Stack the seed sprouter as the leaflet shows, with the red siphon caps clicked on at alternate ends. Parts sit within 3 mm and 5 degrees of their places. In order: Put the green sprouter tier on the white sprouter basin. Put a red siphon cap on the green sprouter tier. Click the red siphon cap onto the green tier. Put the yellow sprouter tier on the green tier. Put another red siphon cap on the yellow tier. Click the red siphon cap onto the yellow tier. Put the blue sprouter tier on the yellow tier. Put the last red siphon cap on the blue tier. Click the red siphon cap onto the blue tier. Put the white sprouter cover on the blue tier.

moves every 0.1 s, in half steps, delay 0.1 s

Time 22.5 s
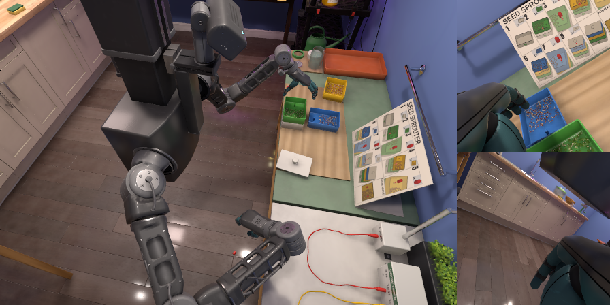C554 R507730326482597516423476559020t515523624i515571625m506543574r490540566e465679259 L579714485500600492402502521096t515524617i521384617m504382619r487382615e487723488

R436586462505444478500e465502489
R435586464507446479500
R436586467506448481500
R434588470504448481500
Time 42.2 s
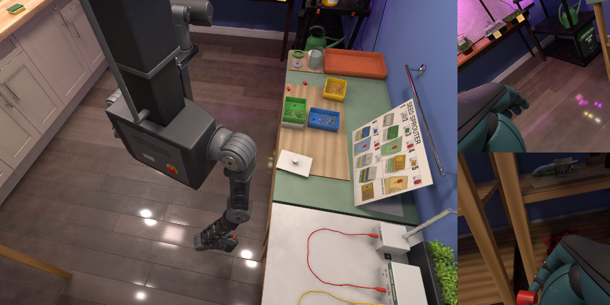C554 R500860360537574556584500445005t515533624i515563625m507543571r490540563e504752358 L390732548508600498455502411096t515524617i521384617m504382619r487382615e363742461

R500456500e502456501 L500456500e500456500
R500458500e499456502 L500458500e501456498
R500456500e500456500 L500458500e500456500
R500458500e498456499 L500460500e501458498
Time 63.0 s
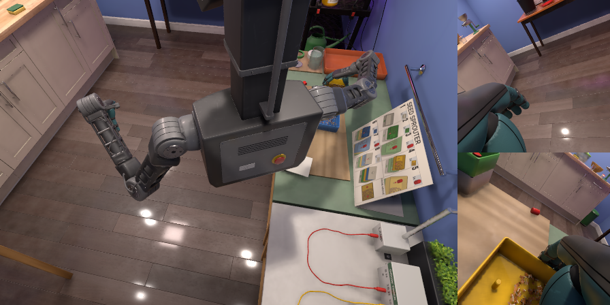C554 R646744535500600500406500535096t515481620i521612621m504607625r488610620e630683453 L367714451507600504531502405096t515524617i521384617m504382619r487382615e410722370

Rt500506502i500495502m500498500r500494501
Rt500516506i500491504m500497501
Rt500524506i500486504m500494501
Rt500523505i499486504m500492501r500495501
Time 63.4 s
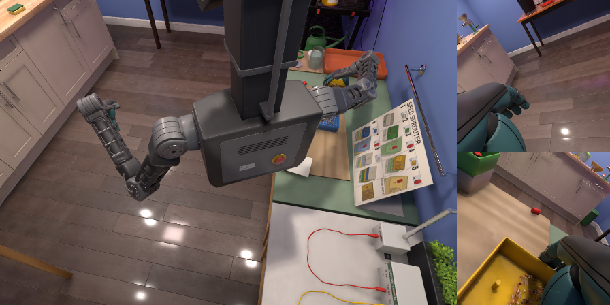C554 R646744535500600500406500535096t515483620i521610622m504606625r488605621e630683452 L367714451507600504531502405096t515524617i521384617m504382619r487382615e410722370

Rt500521504i499485504r500493502
Rt500518503m500490501r500492502
hold
Rt499518503i500485504
hold
R498498499t497517503
R498474499
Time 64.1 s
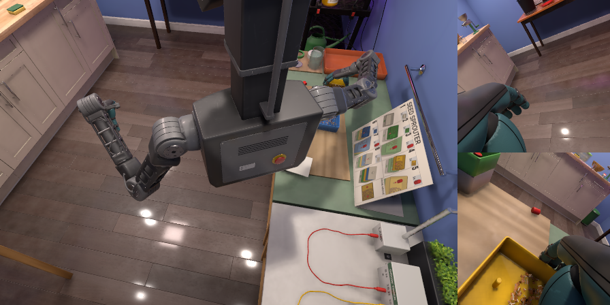C554 R646744535500600500406500535096t516486622i521609622m504606625r487606621e630682453 L367714451507600504531502405096t515524617i521384617m504382619r487382615e410722370

R498446499
R494418494e536470468
R484410484500498500500t496517502r501492502
R472428473e546462446
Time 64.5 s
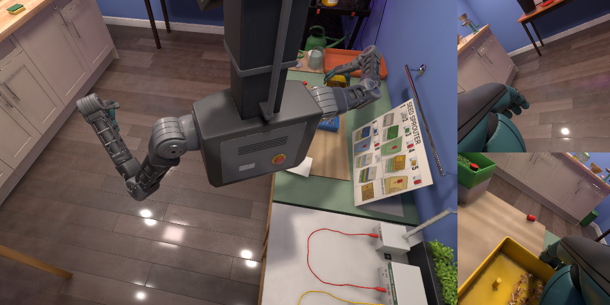C554 R645735535500600500406500535096t517485622i521609622m504607625r487606621e634680449 L367714451507600504531502405096t515524617i521384617m504382619r487382615e410722370

R461456467499498502500t495516502m501489501e543460444
R456472464499498502500e537460445
R453476465501496503500e528474454
R453478465t494514502i500483505m501487502e518500455
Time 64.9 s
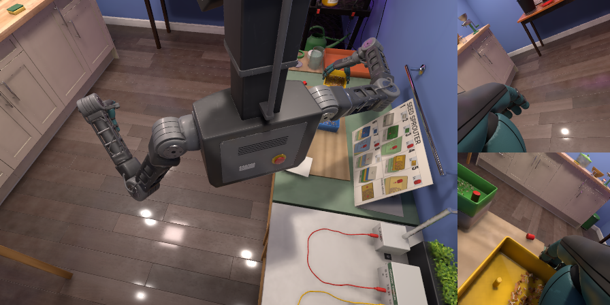C554 R638724529501600500406501533096t516487622i521610622m504608625r487607621e643671438 L367714451507600504531502405096t515524617i521384617m504382619r487382615e410722370

R453482465499498502500e507528458
R451482461499498502500e499548461
R439480453500496500500e496554454
R427480441500494500500t494514502e496550445
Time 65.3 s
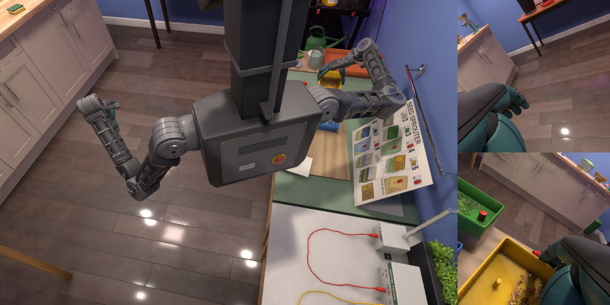C554 R628720522500600500405500531096t515486622i521610622m504608625r487607621e645675429 L367714451507600504531502405096t515524617i521384617m504382619r487382615e410722370

R418480434e495544447
R415482434499496502500e494538453
R414484436499494502500e492532457
R414488436499494502500e492528461
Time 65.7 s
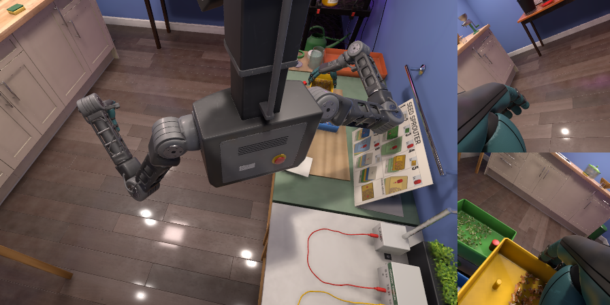C554 R612716509500600500404500528096t514485622i521609622m504607625r487607621e644685419 L367714451507600504531502405096t515524617i521384617m504382619r487382615e410722370

R412490435500494500500
R413496433500494500500
R412500435499494502500t497514502r501490503
R416506437499496502500
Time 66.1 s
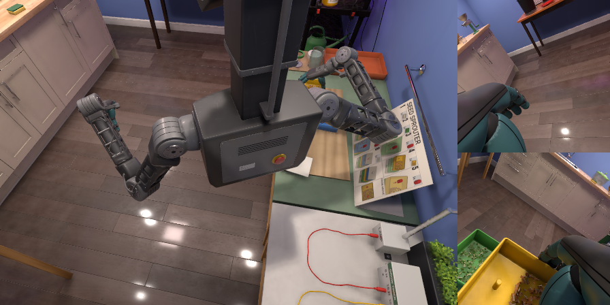C554 R594714496501600501403500524096t514485622i521609622m504607625r487607621e642690411 L367714451507600504531502405096t515524617i521384617m504382619r487382615e410722370

R433516451499496502500r501492502
R457524467t497514502r501491502
R479520484
hold
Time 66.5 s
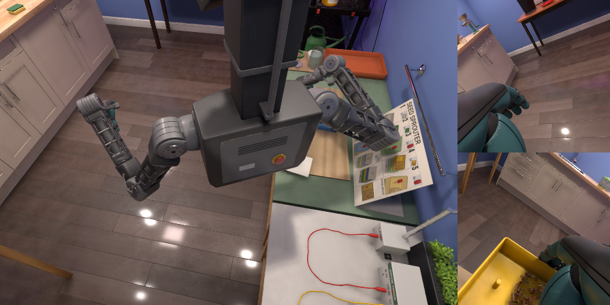C554 R580718485500600500402500521096t514486622i521609622m504607625r488607621e641694406 L367714451507600504531502405096t515524617i521384617m504382619r487382615e410722370

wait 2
R500500500
hold
Rt498514502
R502500501
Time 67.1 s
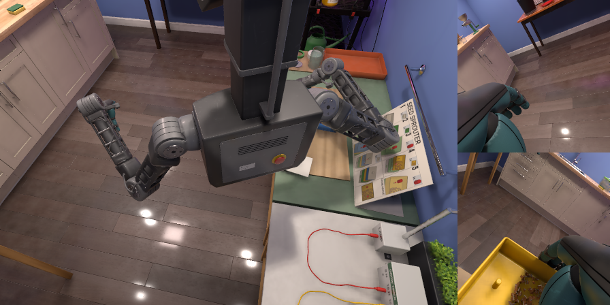C554 R579719485500600500402500521096t515486622i521609622m504607625r488607621e640694405 L367714451507600504531502405096t515524617i521384617m504382619r487382615e410722370

hold
hold
R500500500
R500502500498498499500
R498510503493496496500e511482517
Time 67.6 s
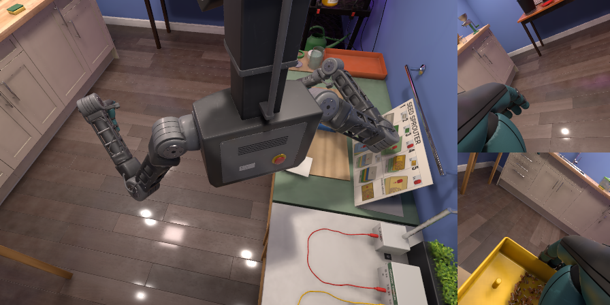C554 R580719485500600500402500521096t516486622i521609622m504607625r488607621e640694405 L367714451507600504531502405096t515524617i521384617m504382619r487382615e410722370

R498518508490496492500e515472531
R498514508492496493500
hold
R500504500
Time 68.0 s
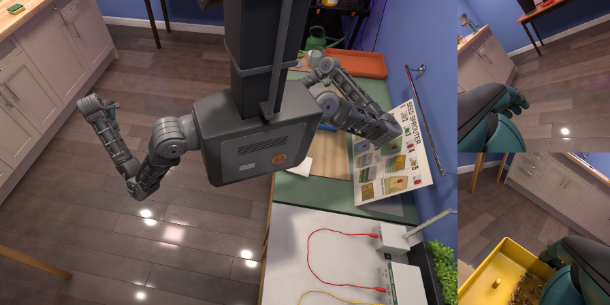C554 R579722486504600495402505518096t516486622i521609622m504607625r488607621e642690409 L367714451507600504531502405096t515524617i521384617m504382619r487382615e410722370

R500508500
R500508500
R499504502
R497502505
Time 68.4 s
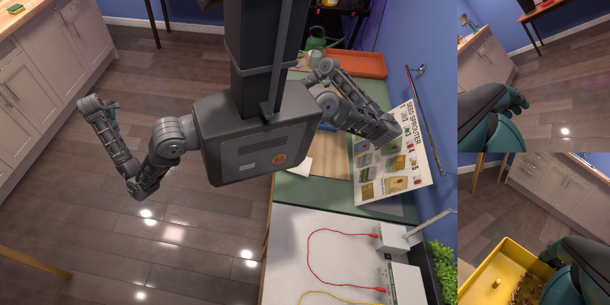C554 R579723486504600495402505518096t516486622i521609622m504607625r488607621e642690409 L367714451507600504531502405096t515524617i521384617m504382619r487382615e410722370

R496502507
R498502503502500501500
R501502498504500505500
R502504497504500505500t495515502i499483505m501488501r501491502
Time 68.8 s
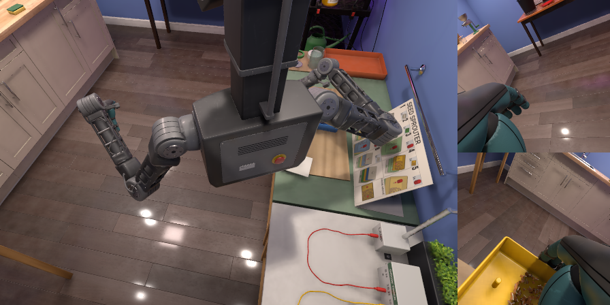C554 R579724487503600495402504518096t517486622i521609622m504607625r488607621e642690410 L367714451507600504531502405096t515524617i521384617m504382619r487382615e410722370

R502506497504500505500
R501506498
R501506498
hold
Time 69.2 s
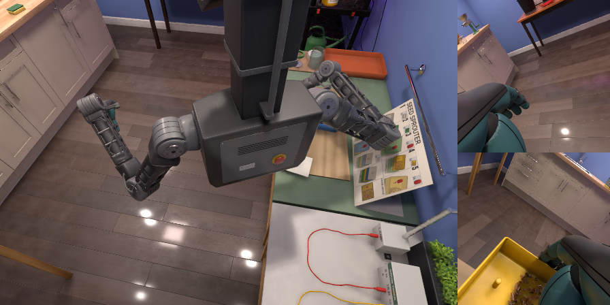C554 R579725486501600498402501518096t516486622i521610622m504607625r488607621e641693407 L367714451507600504531502405096t515524617i521384617m504382619r487382615e410722370

R500504500
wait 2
R500506500t497507502i500491503m501494501r500496501
Rt499500500i500500501m500500501r500500501
Rt500498500i500502499m500502499r500502499
R501504498t500498499i500503497m500504497r500504497
R503502499t500495497i500507494m500510493r500510493
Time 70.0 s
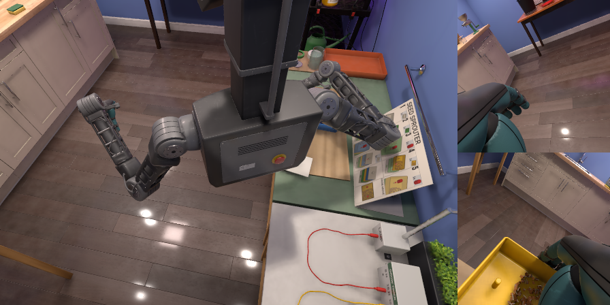C554 R579725486500600498402501518096t516481621i522615620m504608626r488608622e641693407 L367714451507600504531502405096t515524617i521384617m504382619r487382615e410722370

R503498499t499491493i499511490
R500480500t498494494i499508493m500506496
R499462502t499498498i500499501m500501499r500502499
R500452500t500503501i500494505
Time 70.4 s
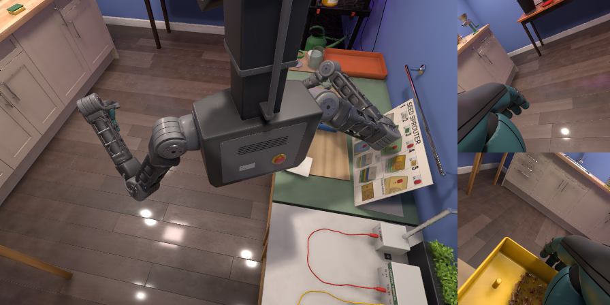C554 R579724486500600498402501518096t515473615i521623612m504618619r488617615e641693407 L367714451507600504531502405096t515524617i521384617m504382619r487382615e410722370

R500456500
R500472500t500501501
R500488500t500501501
hold
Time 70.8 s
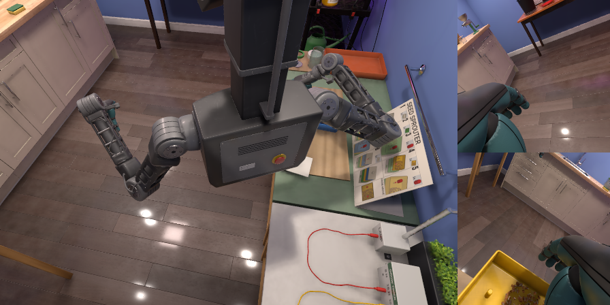C554 R579715486501600498402501518096t515476616i521618617m504617619r488618615e642691409 L367714451507600504531502405096t515524617i521384617m504382619r487382615e410722370

hold
hold
R500496500 L500494500
R500486500e503482499 L500484500e500486500
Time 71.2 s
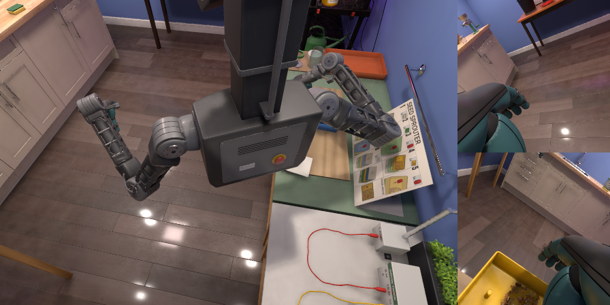C554 R579715486500600498402501518096t515477617i521617617m504617619r488618615e642691409 L367714451507600504531502405096t515524617i521384617m504382619r487382615e410722370

R500472500e503468499 L500472500e501472498
R500462500e500458500 L500462500e503460499
R500454500e500456500 L500456500e500456500
R500446500e501452503 L500446500e495452504
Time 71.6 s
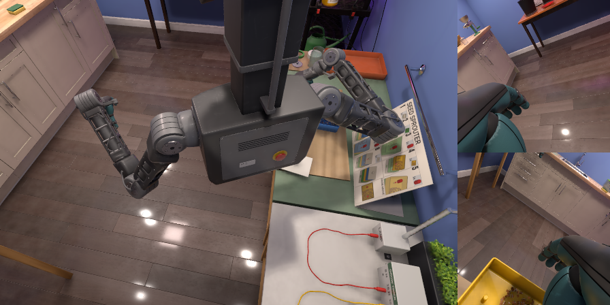C554 R579709486501600498402501518096t515477617i521617617m504617619r488618615e642686409 L367708451507600504531502405096t515524617i521384617m504382619r487382615e410717370

R500446500e501454503 L500446500e494452503
R500452500e501456503 L500452500e496454503
R500456500e499456502 L500456500e500456500
R500456500e500456500 L500456500e500456500
